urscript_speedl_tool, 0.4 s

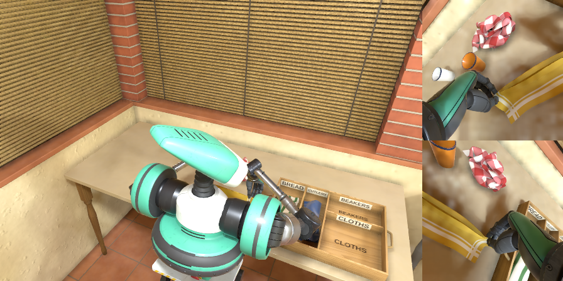R 185 1031 1099, -14 96 -26, 42 30 86, 0, tips 14 38 124, 21 51 126, 4 51 125, -13 47 121, -28 49 109. L -23 1032 1197, -13 95 -28, -41 -30 -86, 0, tips 16 -41 124, 21 -59 125, 4 -53 125, -13 -52 122, -27 -54 109. Base. Camera 1915, -1 54 84, 100 1 0

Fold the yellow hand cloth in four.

speedl(in_tool([0.001, 0.062, 0.042, 0.09, 0.01, 0.00]), a=5) # right
rq_move(255) # right
set_thumb([0.000, 0.000, 0.000]) # right
set_index([0.000, 0.000, 0.000]) # right
set_middle([0.000, 0.000, 0.000]) # right
set_ring([0.000, 0.000, 0.000]) # right
set_little([0.000, 0.000, 0.000]) # right
speedl(in_tool([0.001, -0.062, 0.040, -0.10, 0.02, -0.01]), a=5) # left
rq_move(255) # left
set_thumb([0.000, 0.000, 0.000]) # left
set_index([0.000, 0.000, 0.000]) # left
set_middle([0.000, 0.000, 0.000]) # left
set_ring([0.000, 0.000, 0.000]) # left
set_little([0.000, 0.000, 0.000]) # left
set_base([0.000, 0.000, 0.000])
